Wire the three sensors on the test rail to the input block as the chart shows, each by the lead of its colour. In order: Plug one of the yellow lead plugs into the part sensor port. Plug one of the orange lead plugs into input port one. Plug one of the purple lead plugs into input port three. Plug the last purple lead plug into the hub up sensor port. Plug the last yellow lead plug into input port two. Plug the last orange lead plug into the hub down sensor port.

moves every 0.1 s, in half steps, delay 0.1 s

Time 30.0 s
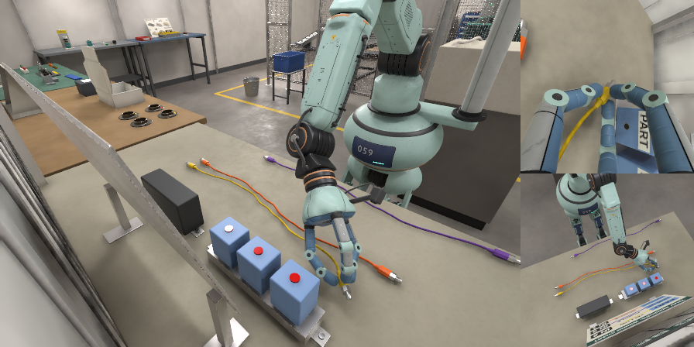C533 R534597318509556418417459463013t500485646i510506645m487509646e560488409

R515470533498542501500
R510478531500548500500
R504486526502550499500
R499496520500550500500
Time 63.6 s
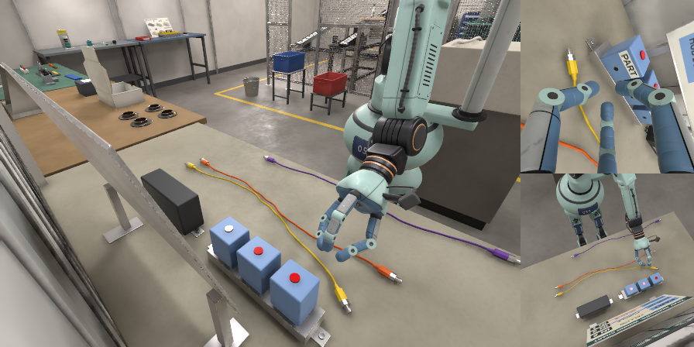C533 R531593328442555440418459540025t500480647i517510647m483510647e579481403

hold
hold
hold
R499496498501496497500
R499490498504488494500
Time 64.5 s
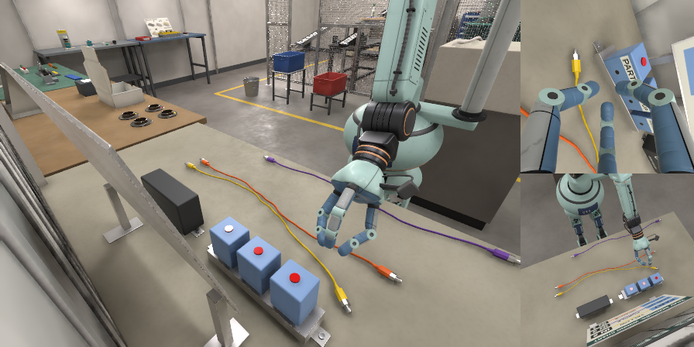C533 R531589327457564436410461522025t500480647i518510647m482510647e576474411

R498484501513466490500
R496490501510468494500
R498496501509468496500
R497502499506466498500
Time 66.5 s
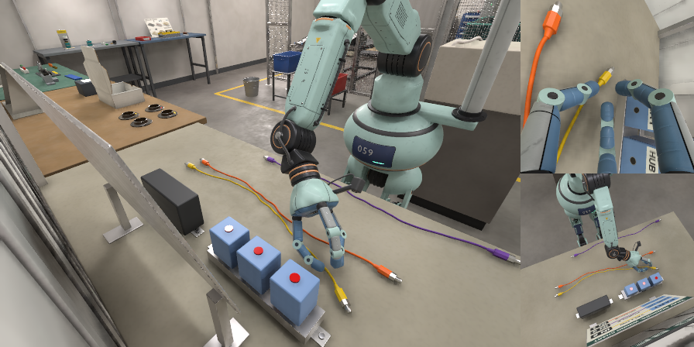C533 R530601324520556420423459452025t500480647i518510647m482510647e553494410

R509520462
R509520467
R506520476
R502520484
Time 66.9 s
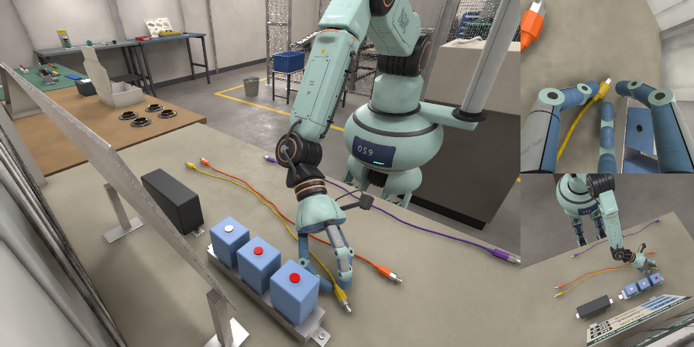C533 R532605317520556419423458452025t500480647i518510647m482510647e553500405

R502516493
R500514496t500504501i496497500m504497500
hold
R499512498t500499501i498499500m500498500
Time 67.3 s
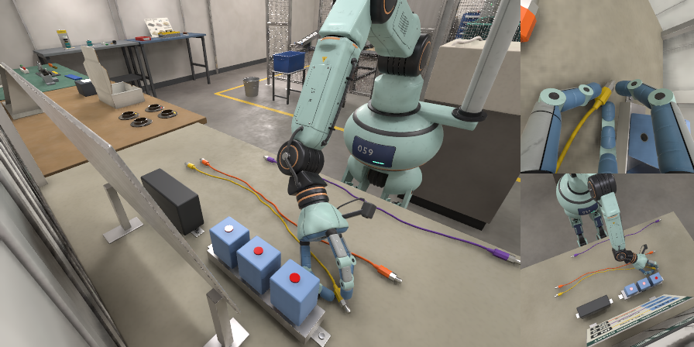C533 R533607316520555419423458453017t500486645i516509647m486511646e553501405

R499512498t500498500i497499498m502496498
Rt500500499i495497497m504494497
R500512500
Rt500501500i496498498m504493497
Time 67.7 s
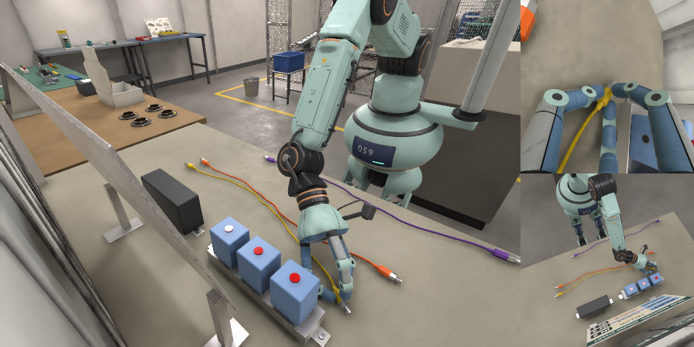C533 R533607315520555419423458453013t500487644i511507645m487511646e553502404

hold
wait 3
R497508499
R497506499
R498502501m503491497
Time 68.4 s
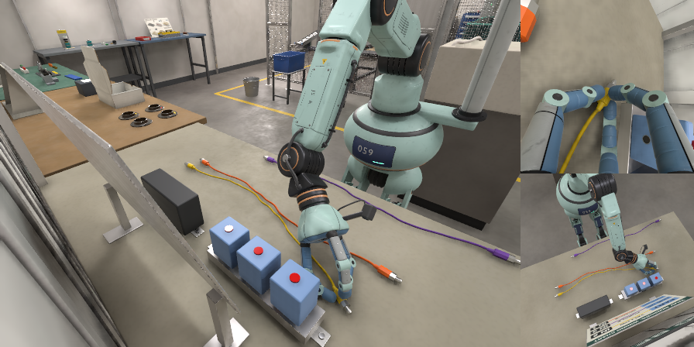C533 R533607315520555419423458453010t500488644i509505643m488511646e553502404

R498498501
R500494500
R500488500m505494497
R500484500t500502500i502501501m503497499
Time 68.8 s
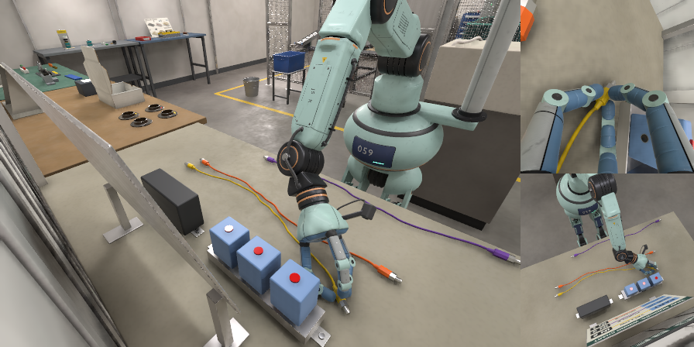C533 R533606315519556419422458453011t500485646i509505643m487508646e554500405

R500482500m502498499
R500480500m501497499
R500480500
R500482500
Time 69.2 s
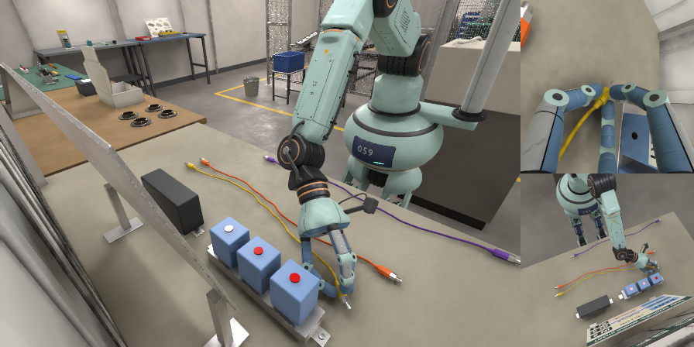C533 R533602315519556419423458453013t500485646i510506644m486509646e555497406

R500486500
hold
R501498502
hold
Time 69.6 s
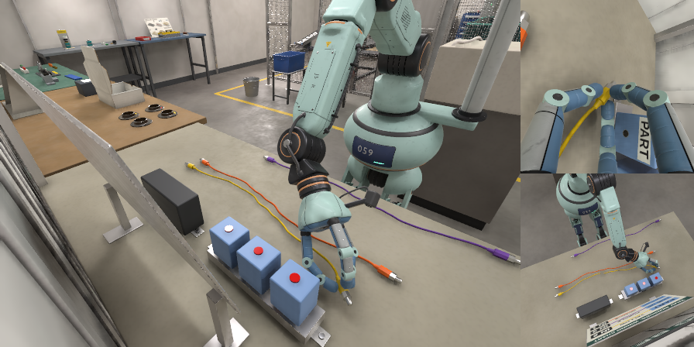C533 R533600315519556419423458453013t500485646i510506644m486509646e555496407

R500500500
R500500500499502498500
R505492507499506498500
R508482516500514500500
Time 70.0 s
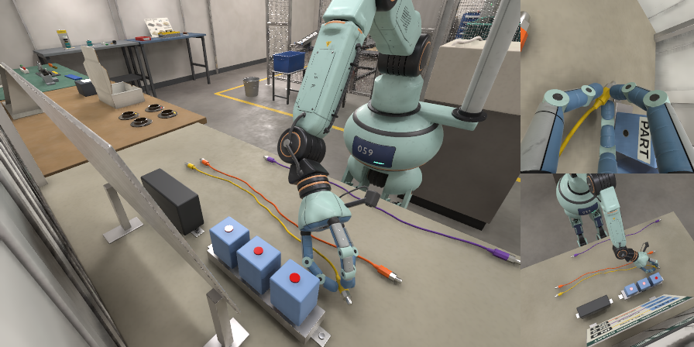C533 R533599316518555419421459454013t500485646i510506644m486509646e556495407

R514472525500526500500
R519466533500536500500
R516468535500542500500t500503498m502498499
R510476532500546500500
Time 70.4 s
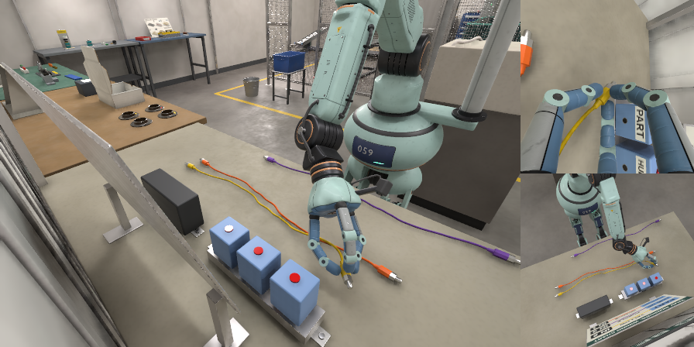C533 R535593321501555417414459472013t500485646i510506644m486509646e564483410

R504488526502550499500
R497496520502552499500
R491504510500550500500m503497498
R482510503500548500500i499500500m504496498
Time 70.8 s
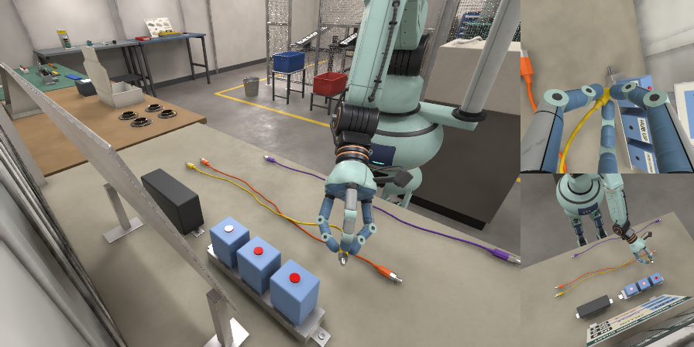C533 R534591327468556423409459508013t500486645i511506644m486510646e572478409

R476518494500546500500t500503499
R473522487501540502500i499499500
R474522482501528502500
R478518481500518500500
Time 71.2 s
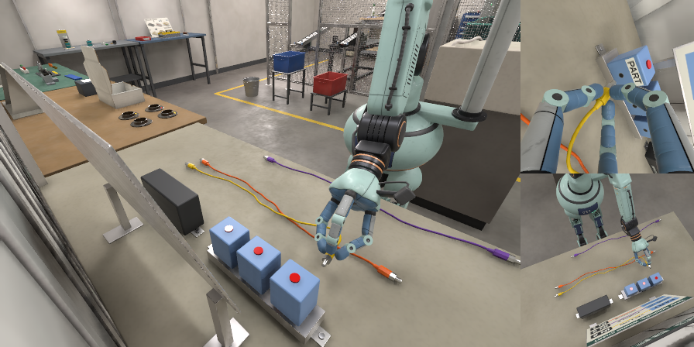C533 R529595326449556434414459531012t500486646i510506644m487509646e576483403

R483512483500512500500t500502499i501500500m503497499
R489508489m502498499
R495504493
Ri501501501m502497499
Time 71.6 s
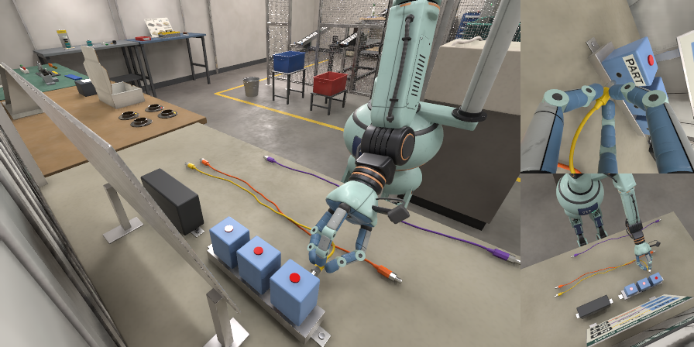C533 R526597323445556438417459537013t500486646i510506644m486510646e575485400

hold
hold
R499500496500504500500
R495500493500506500500
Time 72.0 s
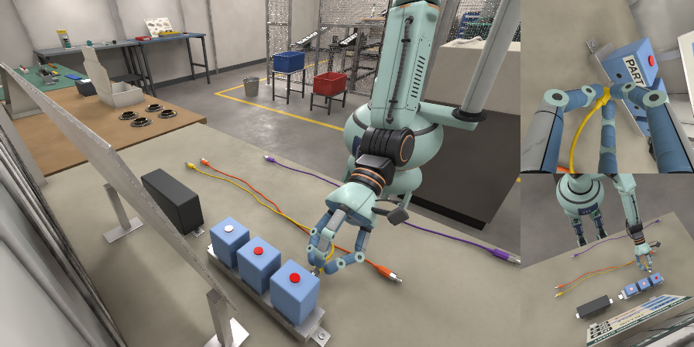C533 R526597323444556439417459538013t500486646i511506645m486510647e576486400

R492500490502506499500
R489500489502506499500
R489500487502506499500
R492500490
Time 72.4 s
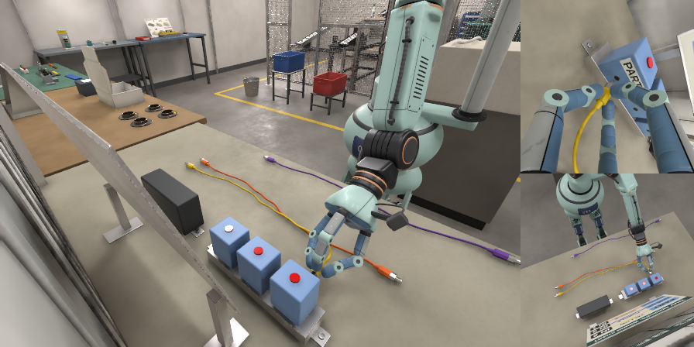C533 R524597321442557442418459541013t500486646i511506645m486510647e576487399

R493498494
R495498498
R497500499
R499500498
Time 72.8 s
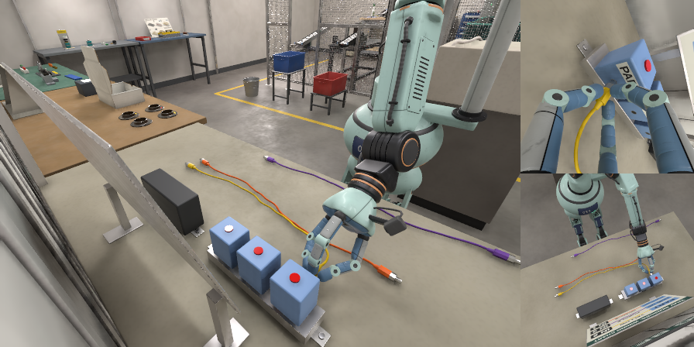C533 R523597320442557442419459541013t500486645i511506645m486510647e576487399

Rm504497498
hold
R499500498498500501500i499499499
R500502500494500507500t500504498i497498498m506496497
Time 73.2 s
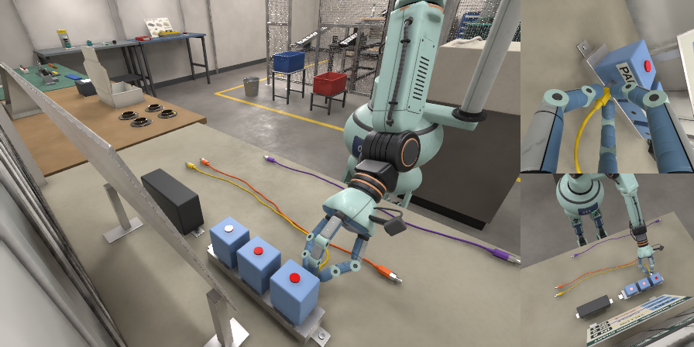C533 R523597319442557442419459541013t500486645i511506645m486510646e576488399

R500502500487500511500
R500504500482500515500
R501504502482500520500
R503502501484500519500t500504498i498499499m506494497
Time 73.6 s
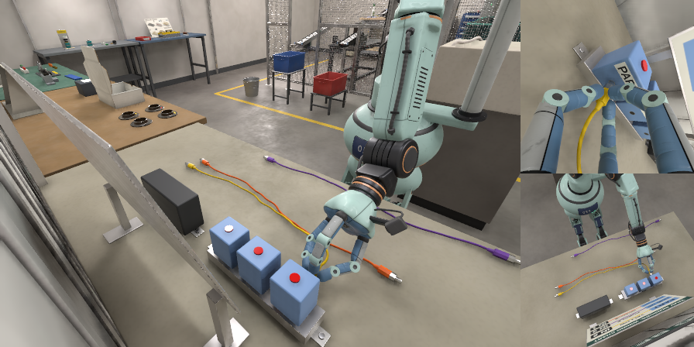C533 R523597319437546437423456546010t500487645i508505643m487510646e575492396

R502502499484500515500t500505498i497499499m507493496
R499502498490500508500t500504499i499500500m504495498
Ri501500501
Ri501500500m504494497
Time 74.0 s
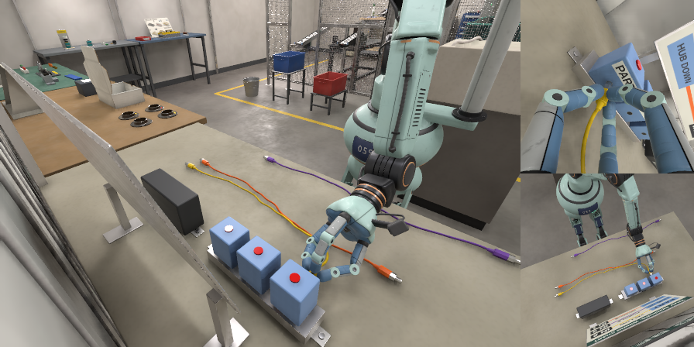C533 R523597319433534434427453550009t500487645i507504643m488510646e575496394

Rt500505497i499499499m506493496
Rt500507497i497498498m508492496
Rt500508496i496498498m509492495
Rt500509496i495498497m510491494
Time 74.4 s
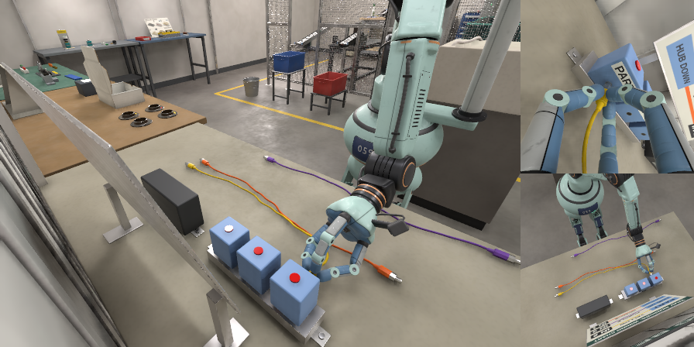C533 R523597319433534434427453550006t500488645i505503642m488510646e575496394

Rt500509495i495497497m511489492
Rt500509496i497498498m511489493
R497500497t500507496i499499499m509490494
R496500495t500505498i501501501m506491496
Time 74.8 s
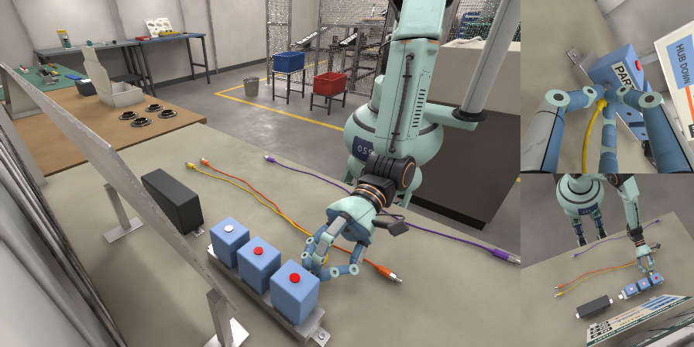C533 R523597319433534434427453549006t500488645i504502641m489510646e575496394

R496500495t500507497i499500500m508490495
R496500495t500508496i498499499m509489494
R493502494t500510495i496498497m510488493
Ri496498498
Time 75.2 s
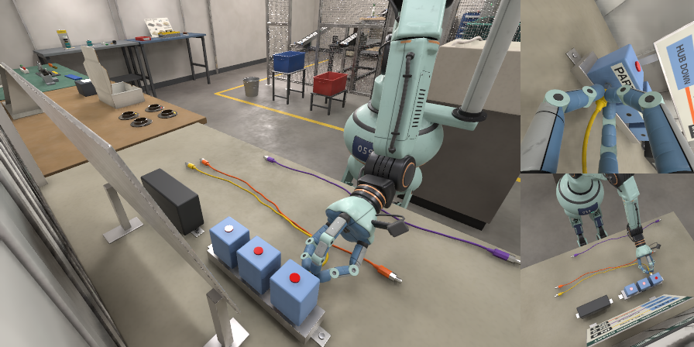C533 R522597319433534434427453550004t500488645i503502640m489510645e575496393

Ri498499499
R497500497
hold
hold
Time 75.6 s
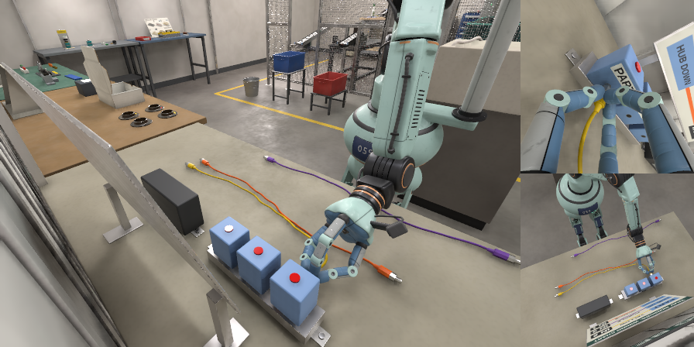C533 R522597319433534434427453549004t500488645i503502640m489509645e575496393

R499500498t500507497i498499499m507492496
R501502502t500500499i499499500m500499500
R501506504t500497501i501500500m496502501
R500510504500498500500t500494501i507504502m494502501
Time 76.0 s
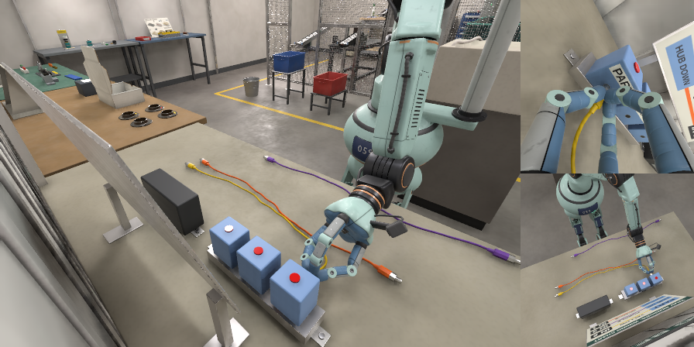C533 R522597319433534434427453550002t500489644i503502641m491508645e575496393

R500514504500496500500t500494501i509505503m494502501
R498514507500496500500t500496501i507504503
R498508505t500498501m498500501
hold
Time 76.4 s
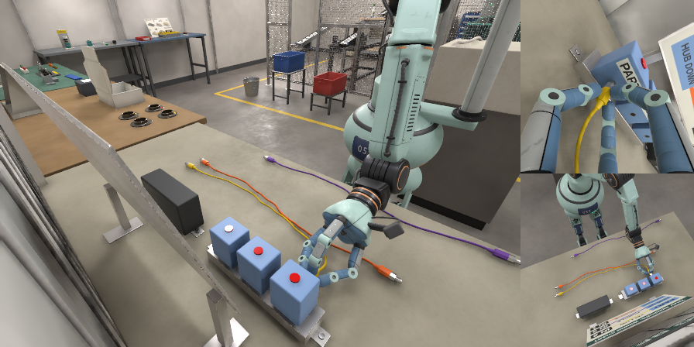C533 R522600320435534432426453548017t500482646i511507644m485510646e573498393

hold
Rt500499501i501500503m503497501
hold
Ri499500502m504496500
Ri496498501m505496500
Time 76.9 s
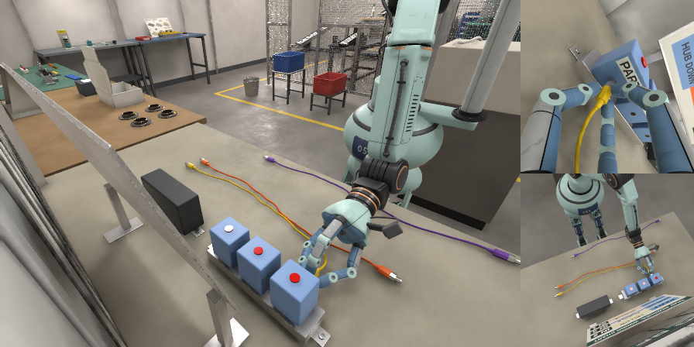C533 R522600320435534432426453548015t500481647i512507647m488507647e573498393

Ri495498500m505497500
Rt500504499i496498498m504497498
Rt500515493i484491488m517490488
Rt500524487i472484477m528483476
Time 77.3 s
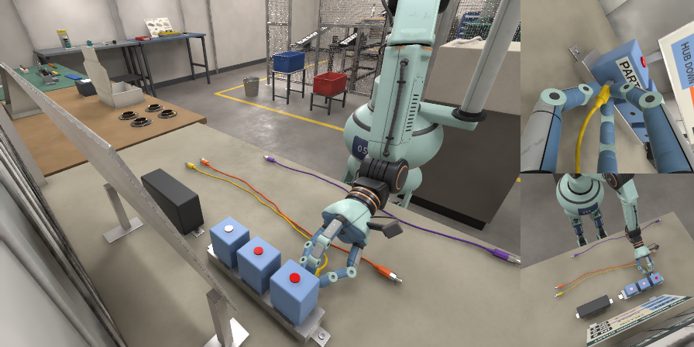C533 R522600320435534432426453548010t500483646i509506646m491506647e573498393

Rt500528482i468481471m533480469
hold
Rm529479472
Ri468481471
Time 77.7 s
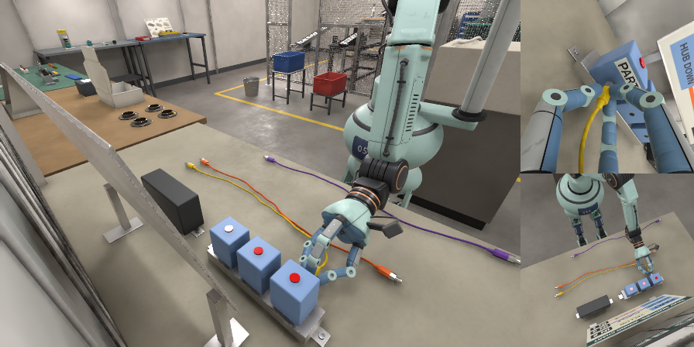C533 R521599320435534432426453548008t500485645i509506646m494508645e573498393

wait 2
R501504497502502499500
R500504496502504499500
R495504493502504499500m527477473
R492504490
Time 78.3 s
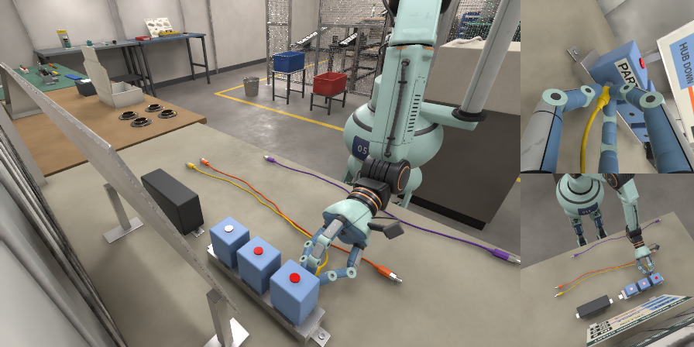C533 R521599319433534434427453550008t500485645i509506646m493508645e574498393

R489504487
R486502486
R485502484
R485504482
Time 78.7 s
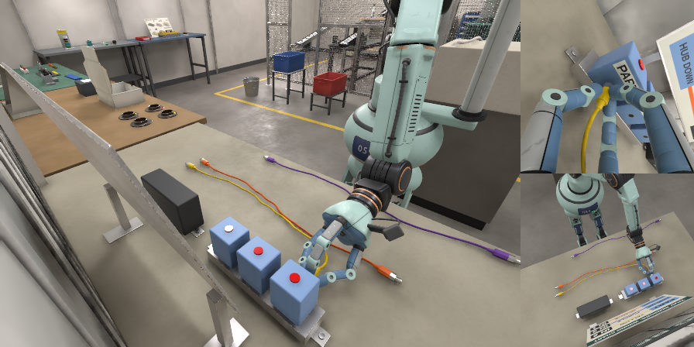C533 R520599318433534434427453550008t500485645i508505645m493508645e574498393

R489504487
Rm529479472
R496506495
R500506500
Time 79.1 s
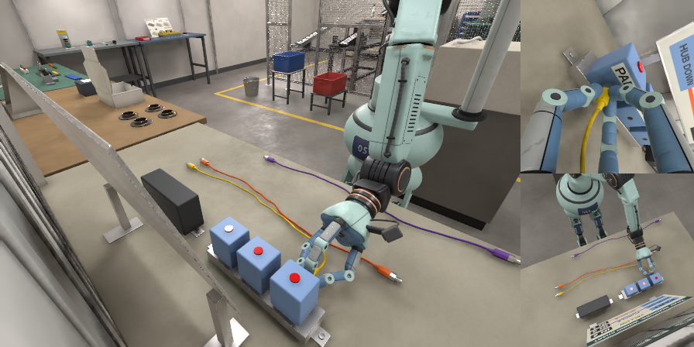C533 R520599318433534434427453550007t500485645i508505645m494508645e574498393

R503508503
R504508505m524477475
hold
hold
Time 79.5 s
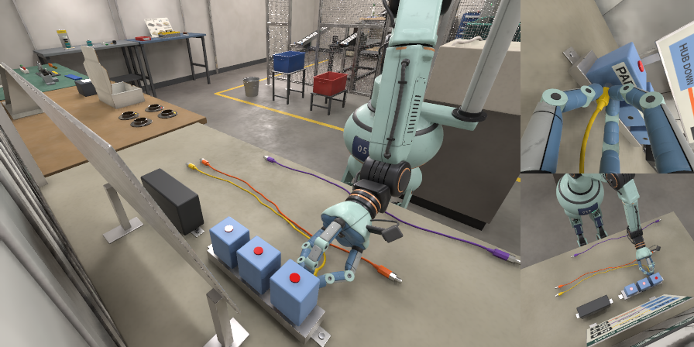C533 R520599318433533434427453550007t500485645i508505645m497510644e574498393

R500500500500500500500m523476475
hold
hold
Rm522475475
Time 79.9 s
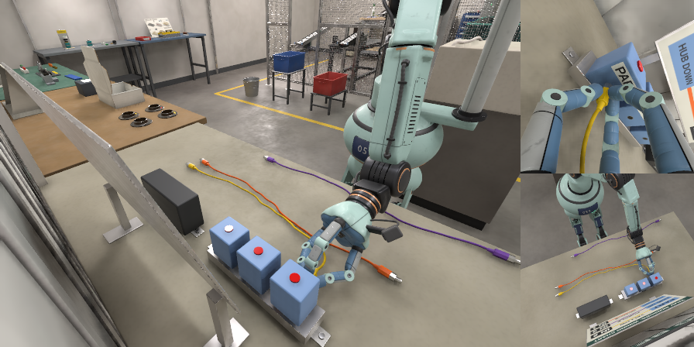C533 R520599318433533434427453550007t500485645i508505645m497509644e574498393

R500500500500500500500
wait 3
Rt500519489i478486481m516481483
Rt500506498i494495496m504494497
Rt500499500i502500500m498501500
Rt500497500i504502500m496502500
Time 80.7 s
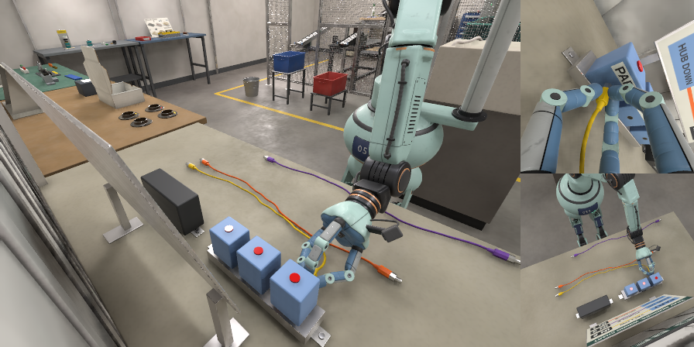C533 R520599318433533434427453550008t500484646i508505645m496510644e574498393

Rt500496499i505502500m495502500
Ri503501500
Rt500499500m498501500
Rt500502501i504502501m493501501
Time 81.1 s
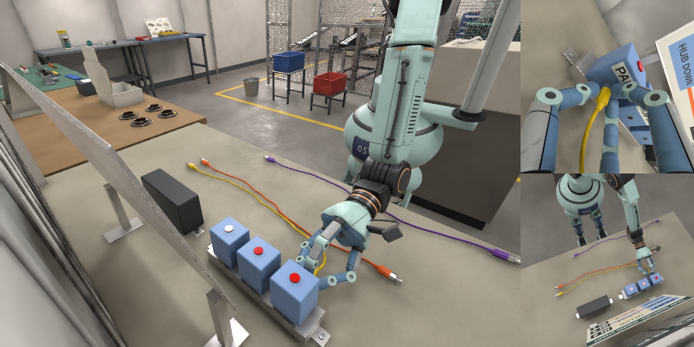C533 R520599318433533434427453550017t500480645i513507645m491512644e574498393

R501500502t500501501i505503501m492499502
R507498508505500496500t500500501
R510492515511502489500m496499501
R505480528513508484500t500499501
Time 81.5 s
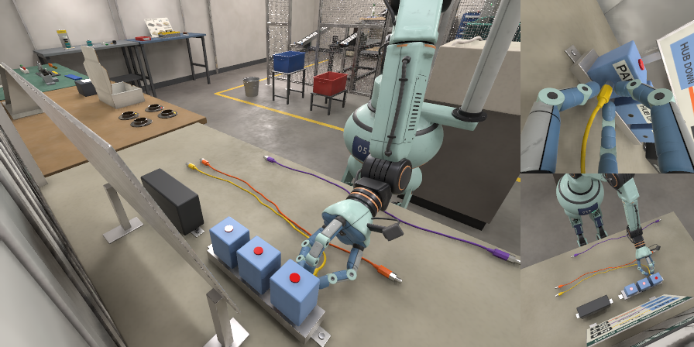C533 R521598320434538435426454549023t500480646i517510646m484511646e574495394

R496472545518516480500t500499500m498500500
R479466562519526478500
R463464576520536473500
R448466587519544471500t500507497
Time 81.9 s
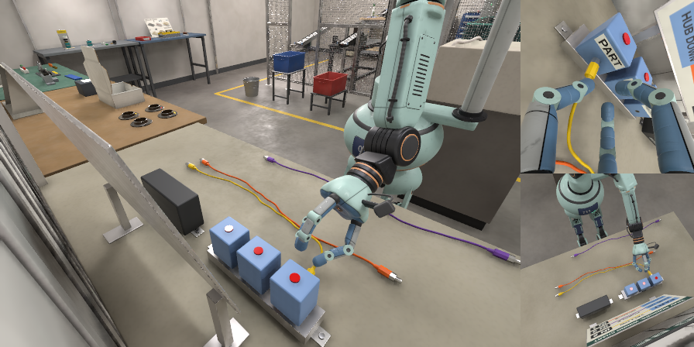C533 R516591335431559457429460558026t500479647i518510646m482511646e576482403

R445466590516548470500t500502499
R445472590513548472500t500501500
R442478593510548475500t500500501
R436488600505550479500
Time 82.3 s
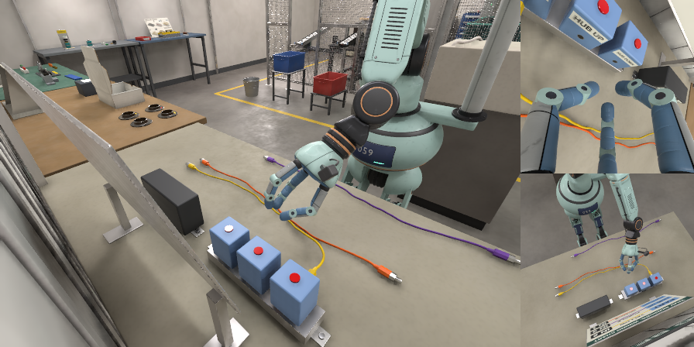C533 R505586353434573483443466575025t500480646i518510646m482511646e574474413

R432496606502552484500
R430502608503552486500
R429504609502552489500
R432510606500550496500
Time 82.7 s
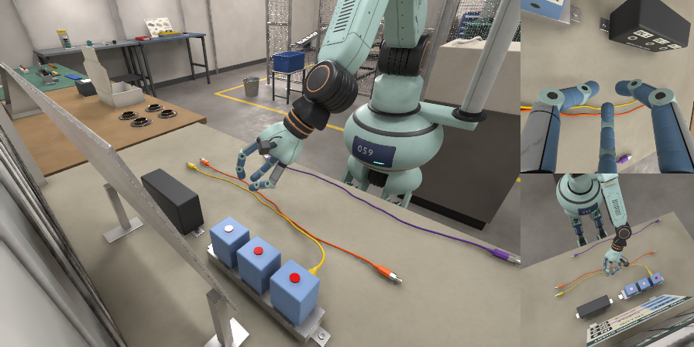C533 R490586377440580507472471591025t500480647i518510646m482511646e567474419

R435516604501548504500
R439524597507546512500
R443530591509542518500
R445536586513540523500
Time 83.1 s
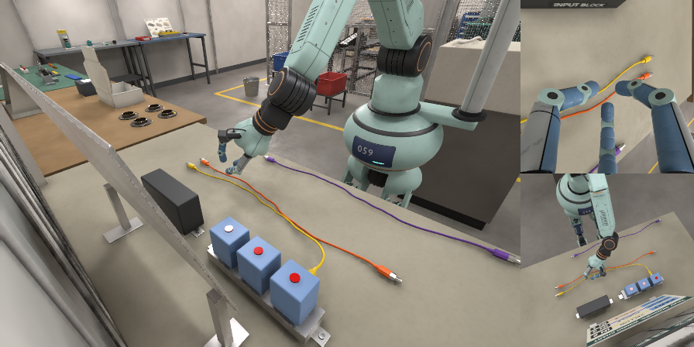C533 R476591399442576530506468594025t500480647i518510646m482511646e557480420

R448538582516538526500
R452536574518534525500
R457532566517530521500
R469524546514522514500
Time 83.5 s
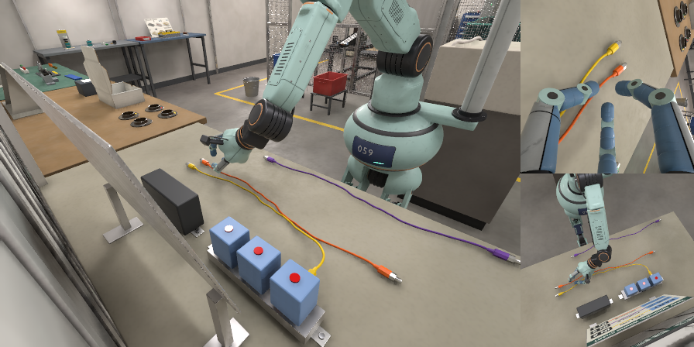C533 R465599417442560555538460583025t500480647i518510646m482511646e547494417

R481514529510514509500
R492506514
R497502503
hold
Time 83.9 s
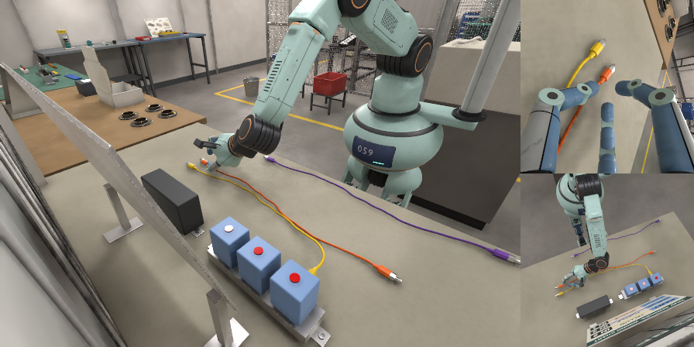C533 R463600420443556560543459580025t500480647i518510646m482511646e544498417

hold
R495504504
R489506511
R480510521
R474514527501498502500
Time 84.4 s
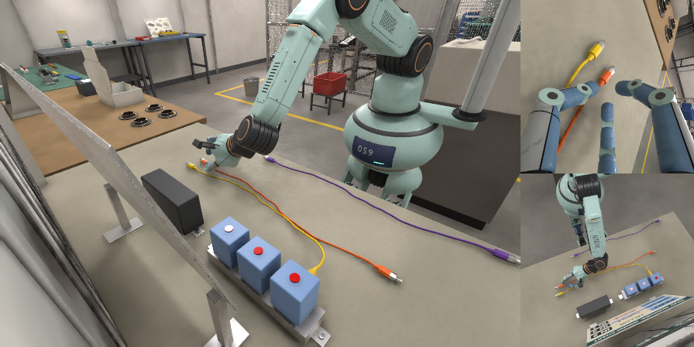C533 R461601422443556560543458580025t500480647i518510646m482511646e542500418

R472516528
R475516525500498500500
R483520517
R489520511
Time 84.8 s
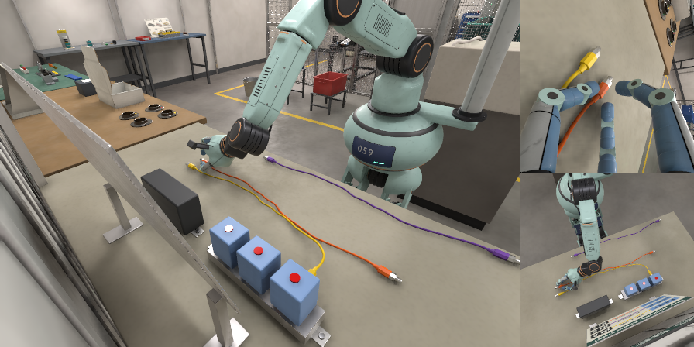C533 R456605428442556559542458581025t500480647i518510646m482511646e539503420

R494514507
R498512505t500504500i496498500m503498500
R500512504m502497501
R499512503m502497501
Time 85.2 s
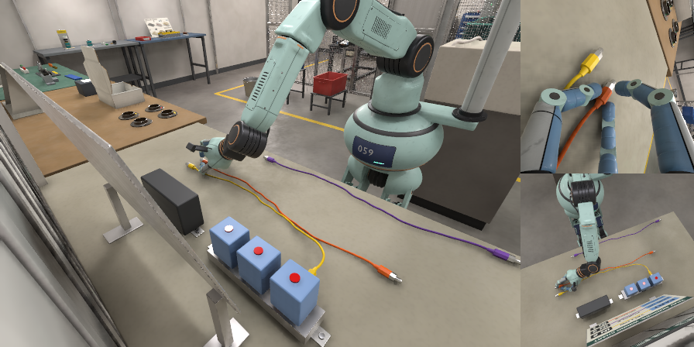C533 R455607428441556559542459581017t500486645i515509646m486511646e538504420

R499510503t500498501i499500499m498498500
Rt500500499i496498498m502495498
R500510504t500501499i495497497m503493497
Ri495497498
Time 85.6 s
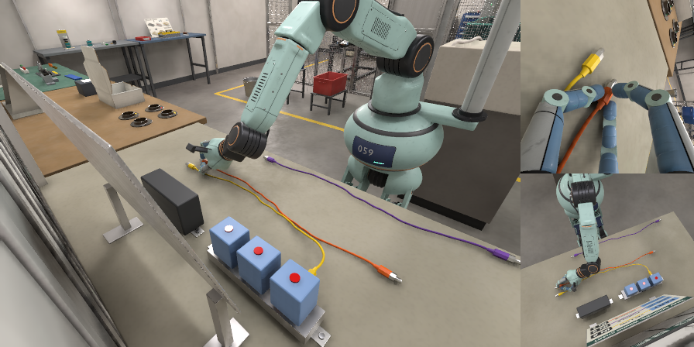C533 R454607428441556559542459581013t500487644i512507645m488511645e538505420

R501504504
R501498504t500501501
R501488504
R501478502
